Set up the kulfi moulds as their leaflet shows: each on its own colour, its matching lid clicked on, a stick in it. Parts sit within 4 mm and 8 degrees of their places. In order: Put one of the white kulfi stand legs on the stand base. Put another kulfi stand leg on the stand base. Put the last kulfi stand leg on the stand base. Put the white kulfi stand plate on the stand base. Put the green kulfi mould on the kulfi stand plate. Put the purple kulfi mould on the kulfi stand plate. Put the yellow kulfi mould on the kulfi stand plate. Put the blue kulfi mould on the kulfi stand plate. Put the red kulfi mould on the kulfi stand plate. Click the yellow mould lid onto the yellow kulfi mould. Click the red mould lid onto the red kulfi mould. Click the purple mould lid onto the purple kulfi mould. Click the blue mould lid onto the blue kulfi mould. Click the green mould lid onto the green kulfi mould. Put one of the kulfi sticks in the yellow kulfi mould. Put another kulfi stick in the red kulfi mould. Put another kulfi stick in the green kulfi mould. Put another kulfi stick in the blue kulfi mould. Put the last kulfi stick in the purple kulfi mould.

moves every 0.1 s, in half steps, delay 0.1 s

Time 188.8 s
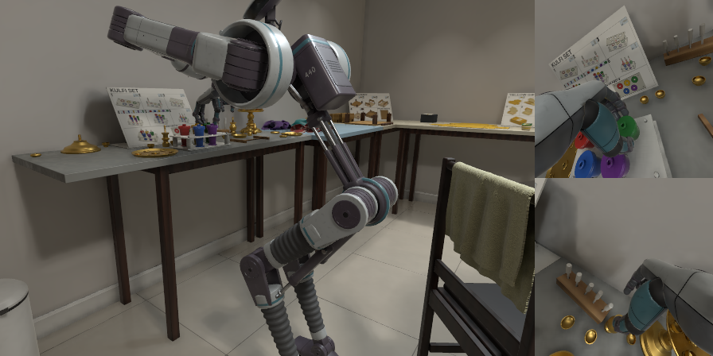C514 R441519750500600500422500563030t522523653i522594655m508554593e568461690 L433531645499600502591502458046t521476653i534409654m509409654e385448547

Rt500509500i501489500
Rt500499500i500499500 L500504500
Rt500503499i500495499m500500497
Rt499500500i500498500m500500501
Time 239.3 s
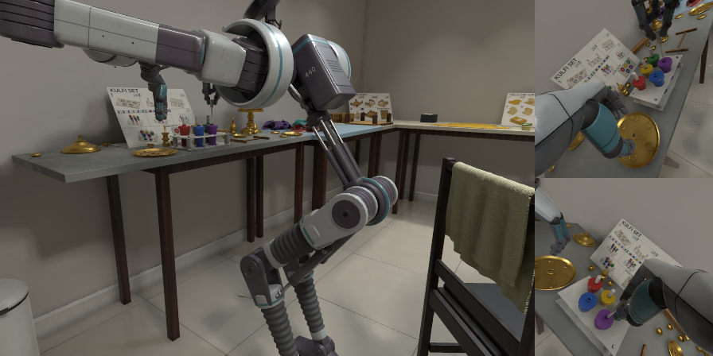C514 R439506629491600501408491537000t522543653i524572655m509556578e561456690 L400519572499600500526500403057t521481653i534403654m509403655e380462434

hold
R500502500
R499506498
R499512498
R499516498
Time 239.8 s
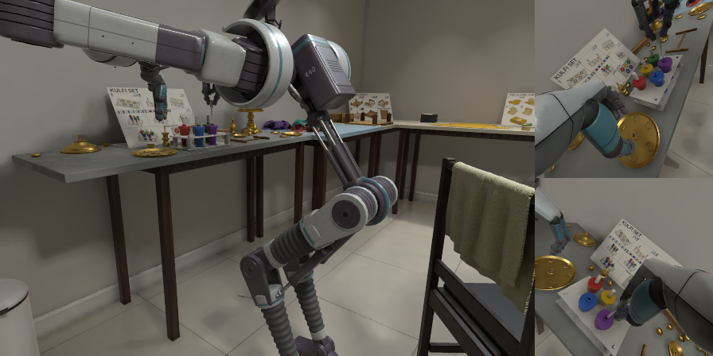C514 R439507628491600501408491537000t522543653i524572655m509556578e560457690 L400519572499600500526500403057t521481653i534403654m509403655e380462434

R500526500t501511497
R500538500
R500546500e498516504
R500548500e498518504
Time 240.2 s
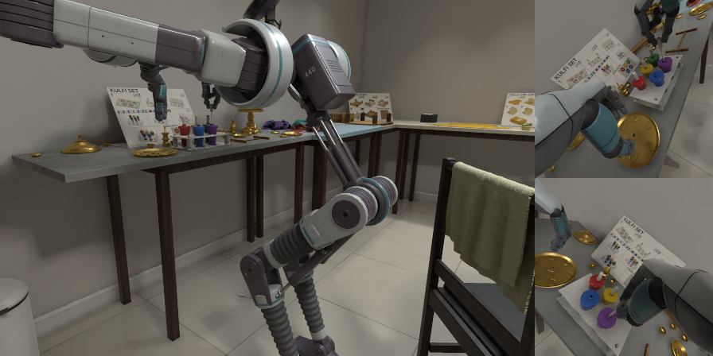C514 R439513628491600501408491537000t522543653i524572655m509556578e560460690 L400519572499600500526500403057t521481653i534403654m509403655e380462434

R502544499e497518502
R502542499e498520504
R500532500e497514502
R500522500
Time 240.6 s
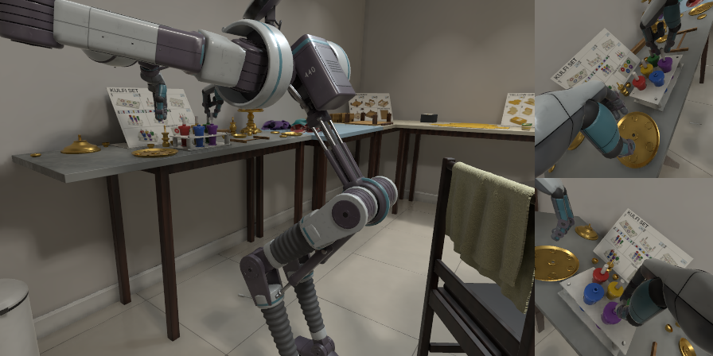C514 R439522628491600501408492537000t522543653i524572655m509556578e559463691 L400519572499600500526500403057t521481653i534403654m509403655e380462434

R500510500
R500504500
hold
hold
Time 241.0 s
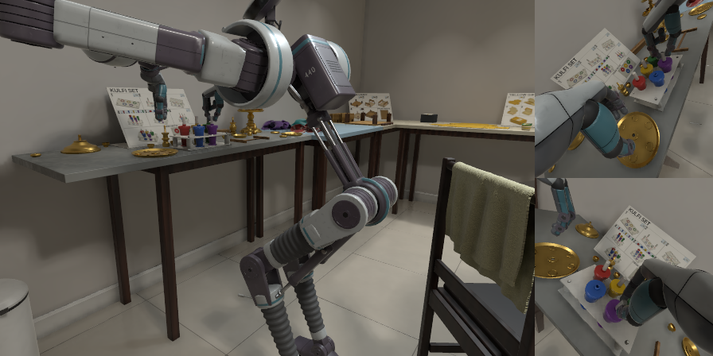C514 R439524628491600501408491537000t522543653i524572655m509556578e559464691 L400519572499600500526500403057t521481653i534403654m509403655e380462434

Lt501501501i500499501
Lt500508502i497491502m499511496
Lt500519501i494479501m498531476
Lt500526499i492476499m499540452
Lt500525497i491481497m501528451
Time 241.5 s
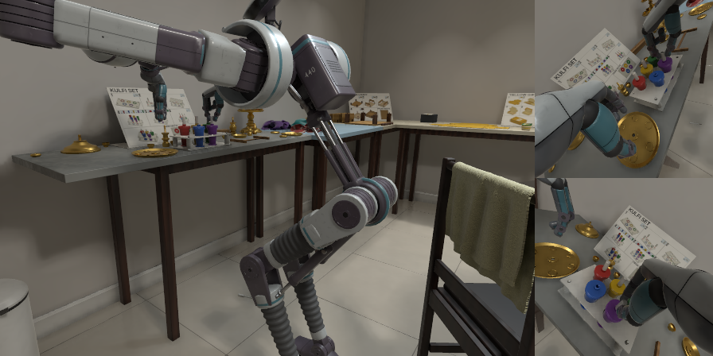C514 R439524628491600501408491537000t522543653i524572655m509556578e559464691 L400519572499600500526500403065t521493655i530388656m507425641e380462434

Li493487497m502513466
Lm501503483
hold
Lm500500495
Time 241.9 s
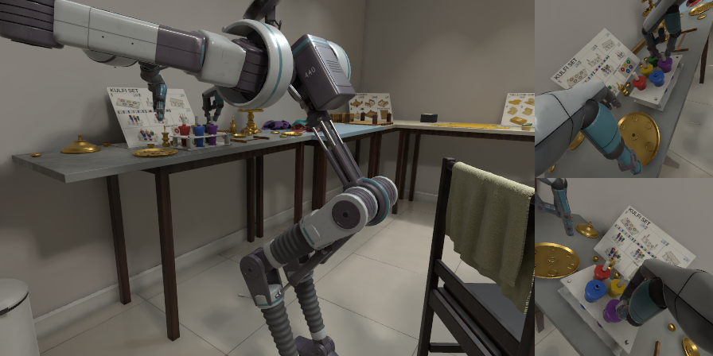C514 R439524628491600501408491537000t522543653i524572655m509556578e559464691 L400519572499600500526500403084t521513652i521371653m508446596e380462434

hold
hold
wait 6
R500500500t501508498i501490497 L508504480504506495500t500493501i500501500
Rt500503499i500496499 L516508458507514488500t500490501i500504501
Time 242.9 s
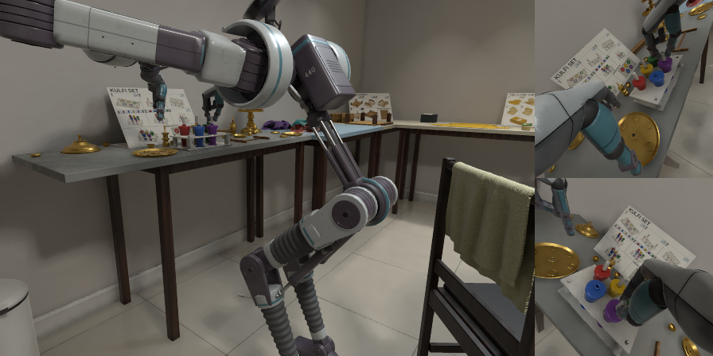C514 R439524628491600501408491537000t522543653i524572655m509556578e559464691 L400519572499600500525500403084t521513652i521371653m508446593e381463432

Rt500499500i500501500 L524512434509522485500t500488501i500507501
L528512422511528481500t500489500i500510501
Ri500501500 L531514417513530477500t500489500i500511501
Rt500499500i500501500 L531516417512530475500t500489500i500511500
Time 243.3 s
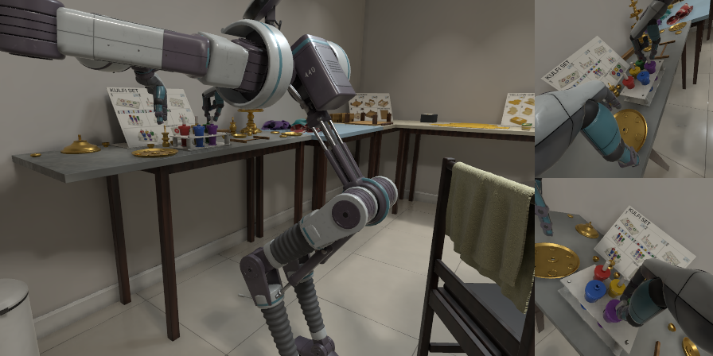C514 R439524628491600501408491537003t521542653i524574655m509556578e559464691 L405521559511599506509505401065t521499653i521381654m508446593e393474413

Rt501497500i500503500 L531518417512530475500t500490498i500510500
R500496500t500493500i499507499m500500502 L531518417511530476500t501489493i500511500
R500474500m500496505 L531518417511530476500t502488484i500511494
R501454504500498500500t499497500i499504500m500499506 L531516417511530476500t502490484i501511488
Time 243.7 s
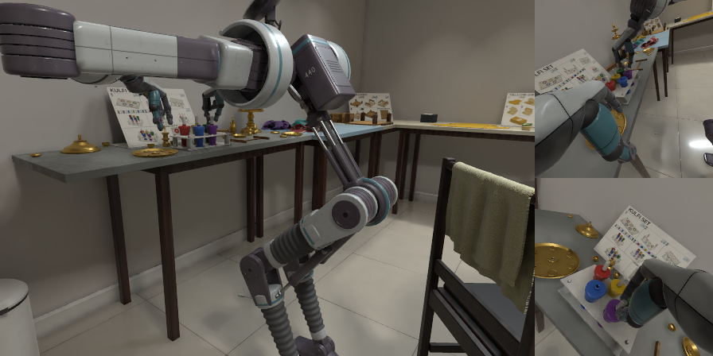C514 R439523628491600501408491537009t522538653i524578655m509556579e559463691 L413525542528595510489513401044t522485649i521394654m508446593e408483397

R499454527502488499500t500499500m500499509 L531516417511530476500t501496490i502510484e561528455
R499468553501478497500m500501507 L532516421511528476500t501499496i502503492e553528465
R499486568501470497500 L526514437508524480500t500499498i500501497e538520475
R500494569501466497500m500500503 L520512453504518485500t500500499i500501497e524512486
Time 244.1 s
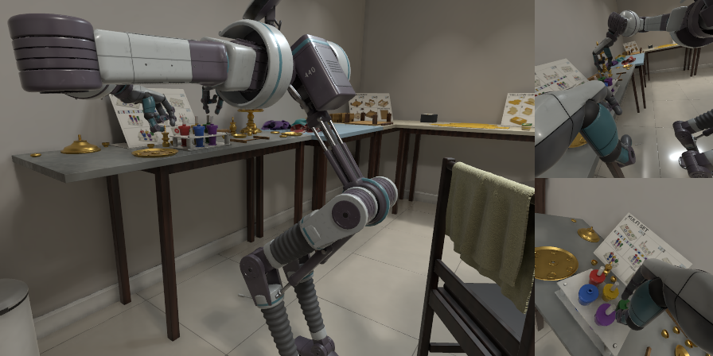C514 R439515635492600501404492527012t521535653i523581655m509554589e569463690 L420527525544589511473525407032t524478636i524405640m508446593e420488389

R500500565501464497500m499500503 L510508475502512492500
R496498560501464497500
R497500557501464497500m500500502 L499500498i500500499
R499500556501464497500
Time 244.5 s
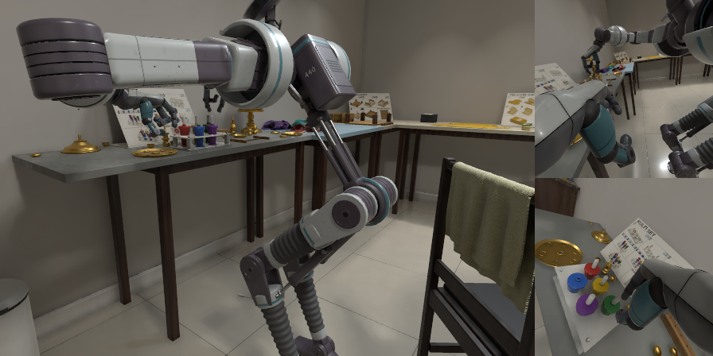C514 R439515648494600500400494502012t521535653i523581655m508554592e576466689 L422529520549587509468528409031t524477635i524407637m508446593e421489388

R500500555501464497500e509506499
R499498553501464497500e500500500
R499498553501466497500
R498500554501466497500
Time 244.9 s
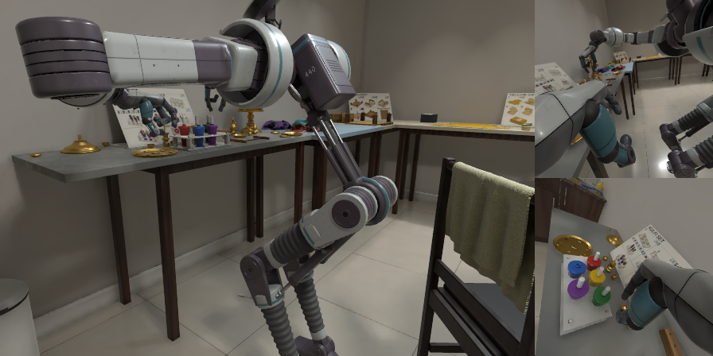C514 R439515659496600499403496476012t521535653i523581655m509554592e577467689 L422529520549587509468527409031t524477635i524407637m508446593e421489388

R498498554501464497500
R497498557501464497500
R498498562501464497500
R499498563502464496500
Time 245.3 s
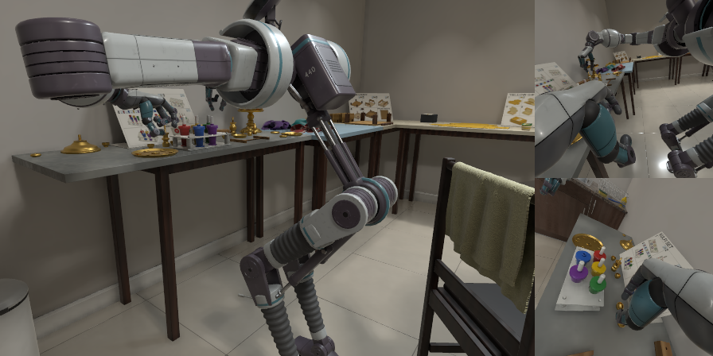C514 R438514671498600499412498452012t521535653i523581655m509554592e572469690 L422528520549587509468527409031t524477635i524407637m508446593e421489388

R498498562502468496500e467498505
R498498554502476496500e469492504
R499498534502486499500
hold
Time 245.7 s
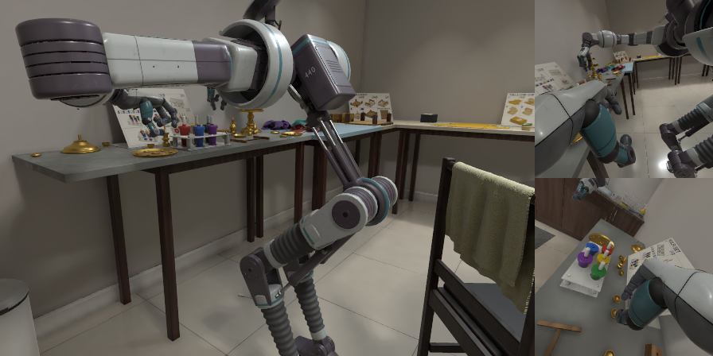C514 R438513682500600499424499435012t521535653i523581655m509554592e566469691 L422529520549587509468527409031t524477635i524407637m508446593e421489388

hold
hold
hold
hold
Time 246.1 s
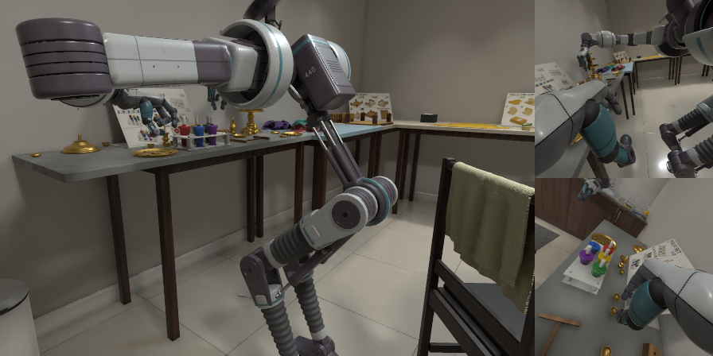C514 R438513683500600500425499434012t521535653i523581655m509554592e566469691 L422528520549587509468527409031t524477635i524407637m508446593e421489388

L500502500
L500504500
L499506498498500501500
L499506498
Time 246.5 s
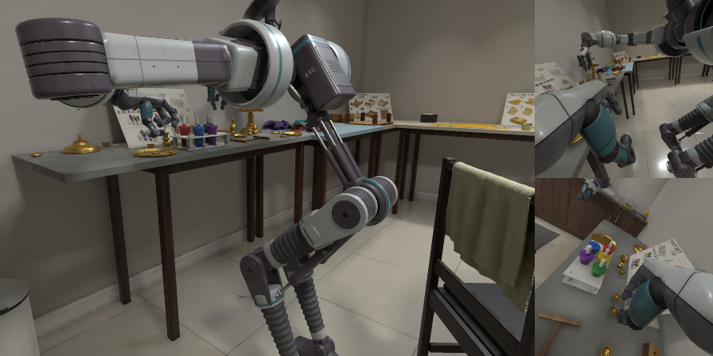C514 R438513683500600500425500434012t521535653i523581655m509554592e566469691 L422529520549587508468527409031t524477635i524407637m508446593e421489388

L499508498498500501500
L499510498498502501500
L498512497497502502500e496490501
L498514497498502504500e495488503
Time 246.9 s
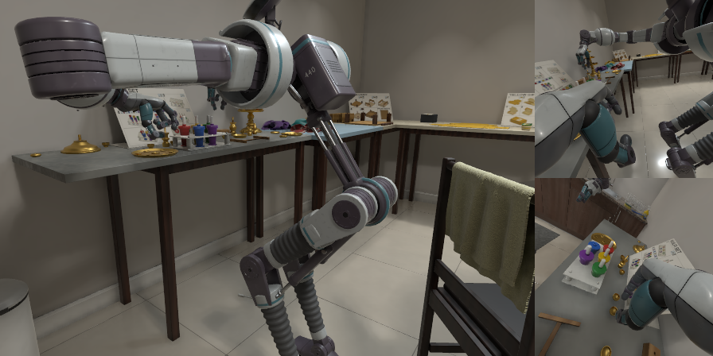C514 R438513683500600500425500434012t521535653i523581655m509554592e566469691 L421531520548587507467525409031t524477635i524407637m508446593e421488388

L497518495496502505500e497488499
L497518495
R500500500 L497518495495502503500
L497522495496502505500
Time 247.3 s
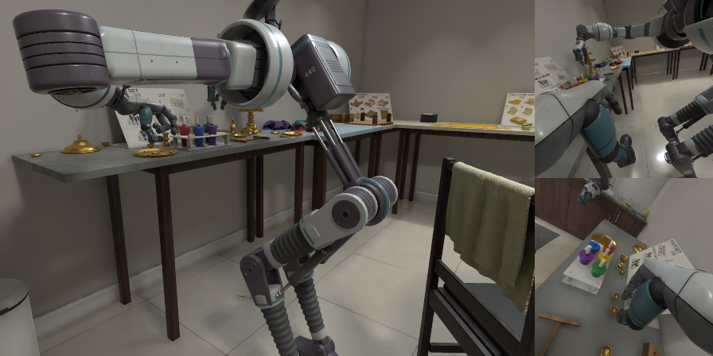C514 R438513683500600500425500434012t521535653i523581655m509554592e566469691 L421535519546589504465522409031t524477635i524407637m508446593e420486389

L497524495494502506500
L497524495496502505500e492488503
L496524493494504506500e491486504
L497528492494504506500e491488504
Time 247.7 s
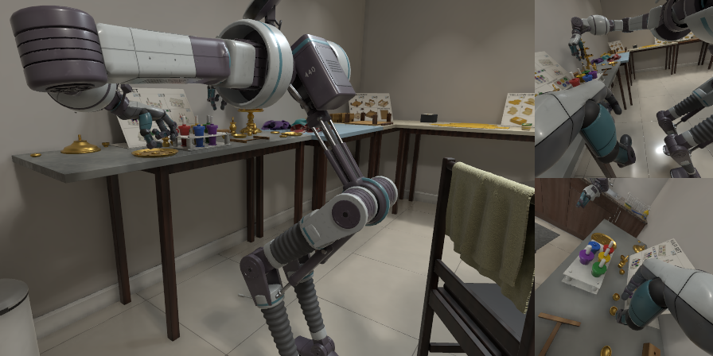C514 R438514683500600500425500434012t521535653i523581655m509554592e566469691 L420540517543590500463518409031t524477635i524407637m508446593e419485389

L496528493494504506500e492494506
L496530491494504506500e492494503
L496530491494504506500e491494504
L497532492494506506500e491492504
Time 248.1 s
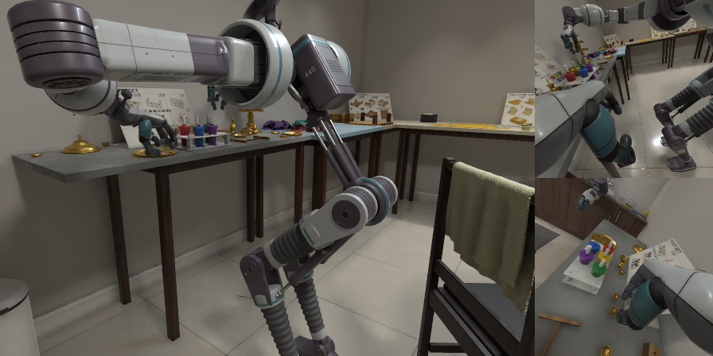C514 R438513683500600500425500434012t521535653i523581655m509554592e566469691 L419546515539592496459513410031t524477635i524407637m508446593e417483390

Re499498498 L499534491494506506500e488492508
Re499498498 L498534489496506508500e490492507
L498534489496506508500e490494507
Re499498498 L499536488494506506500e488496508
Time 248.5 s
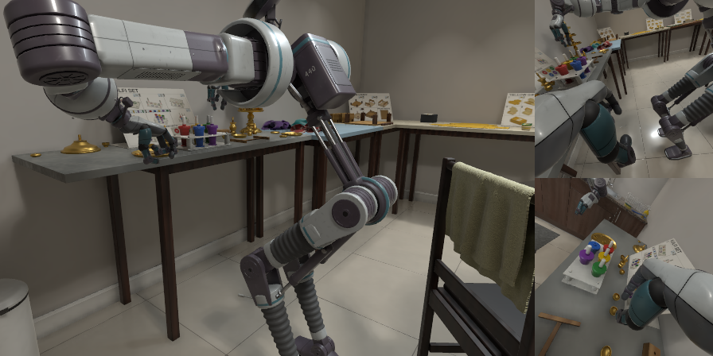C514 R438514683500600500425500434012t521535653i523581655m509554592e566469691 L418554513535593491455508411031t524477635i524407637m508446593e415482392

L499538488493508507500
L499538488494508506500
L499536488496508508500
L501538487496508508500
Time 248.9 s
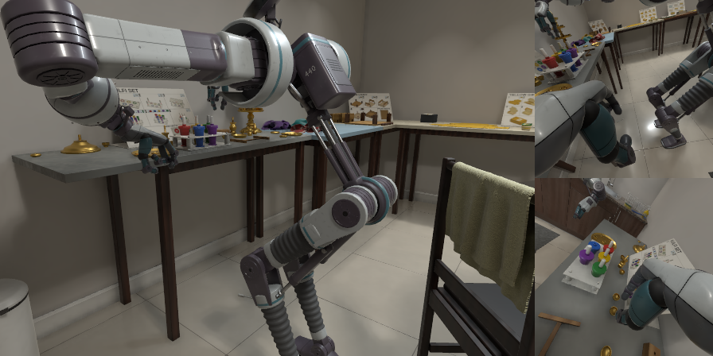C514 R438514683500600500425500434012t521535653i523581655m509554592e566468691 L418562511530594486450503413031t524477635i524407637m508446593e413482394

L502540489496510508500
L502540489494510506500
L503540486494510506500
L503540486496510505500
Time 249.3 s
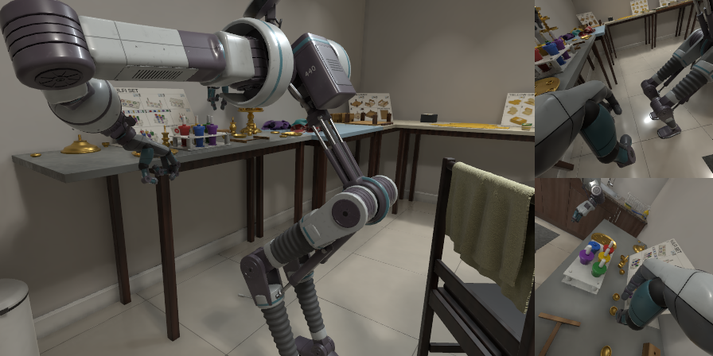C514 R438514683500600500425500434012t521535653i523581655m509554592e566468691 L418570508524595480444497417031t524477635i524407637m508446593e410483396

L506542487497510507500
L506542487497510507500
L507542486497510507500
L507542486496510505500
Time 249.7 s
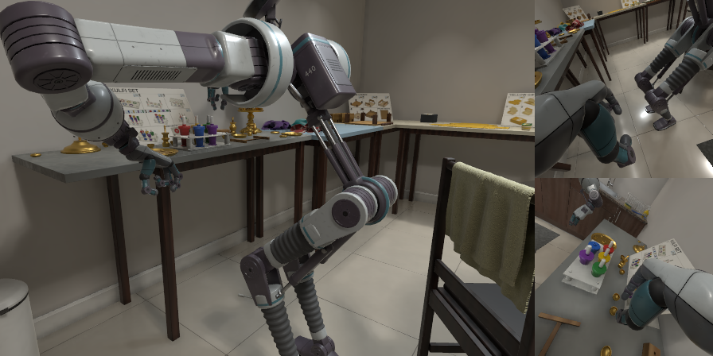C514 R438513683500600500425500434012t521535653i523581655m509554592e566468691 L419579505519595477439493421031t524477635i524407637m508446593e408484397

L510540486498510504500
L510540486498510504500
L510540486499510506500
L512542485499510506500e493514507
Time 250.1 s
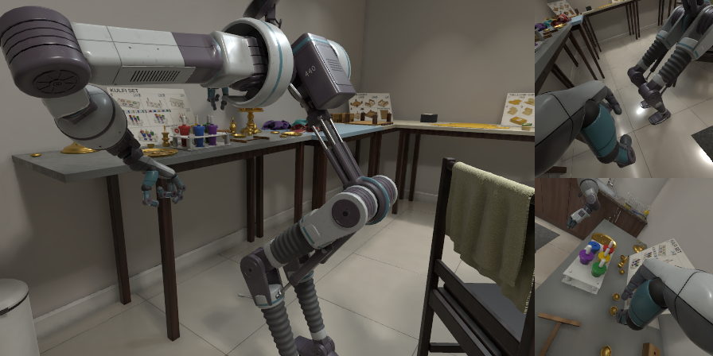C514 R438514683500600500425500434012t521535653i523581655m509554592e566468691 L420588502514595474434490426031t524477635i524407637m508446593e406486399

L514540486498510504500e493514507
L514540486499512503500e493514507
L514538486499510503500e493510507
L515540483499510503500
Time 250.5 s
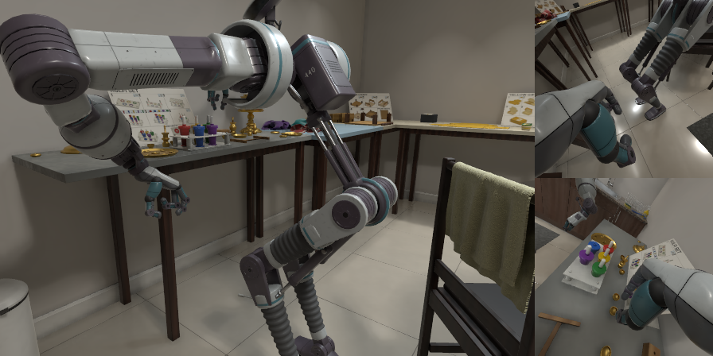C514 R438514683500600500425500434012t521535653i523581655m509554592e566469691 L423596499510596472428488431031t524477635i524407637m508446593e404488401

L515538483501510504500
L516538485499510503500e498512504
L519536485499510503500e501516502
L518536483499510503500e504520499
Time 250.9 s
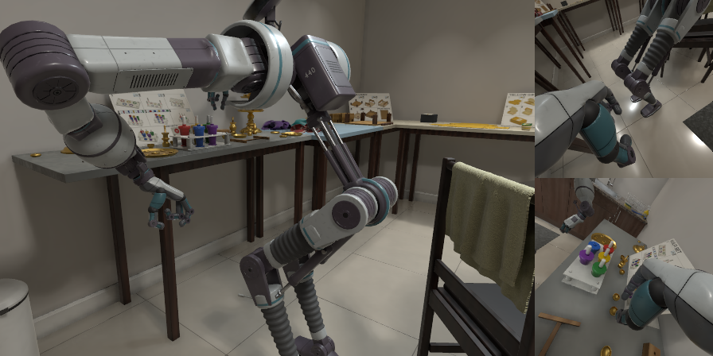C514 R438514683500600500425500434012t521535653i523581655m509554592e566469691 L426604496507596472424486436031t524477635i524407637m508446593e403491402

L519536482499510503500e510526493
L523544477499510503500e518538488
L527550475499510503500e520542487
L531556470501512504500e521542488
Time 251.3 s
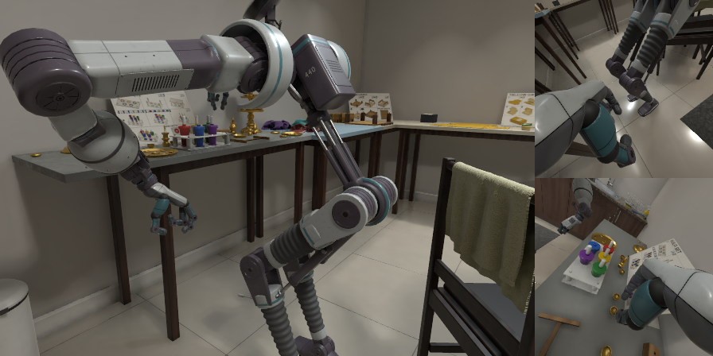C514 R438514683500600500425499434012t521535653i523581655m509554592e566469691 L428608494504596472422485439031t524477635i524407637m508446593e404494402

L536560467502512503500e523540487
L536558464502514503500e524538486
L536556464502514503500
L535552465499512503500
